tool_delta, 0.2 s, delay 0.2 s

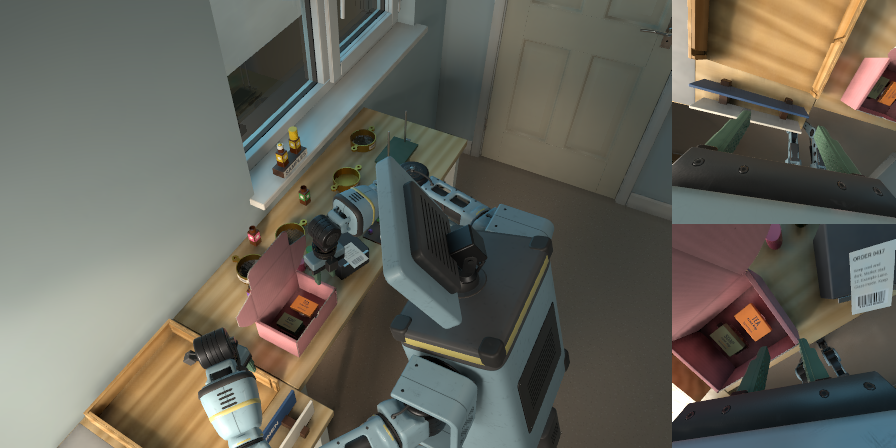R -111 1367 1013, -6 100 2, 80 4 60, 41. L -301 1263 618, 8 99 7, 43 -10 90, 89. Base. Camera 2362, -4 75 67, 100 6 0

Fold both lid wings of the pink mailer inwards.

R539513482516519466495 L487528541459477455447 B500500500
